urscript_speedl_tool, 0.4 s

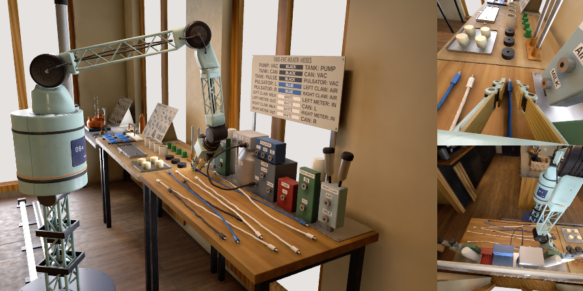R -109 610 1976, -32 71 63, 89 0 45, 28. Base. Camera 639, 1 24 97, 100 -2 0

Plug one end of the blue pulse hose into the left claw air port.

speedl(in_tool([0.000, 0.000, 0.000, 0.00, 0.00, 0.00]), a=5)
rq_move(255)
set_base([0.000, 0.000, 0.000])
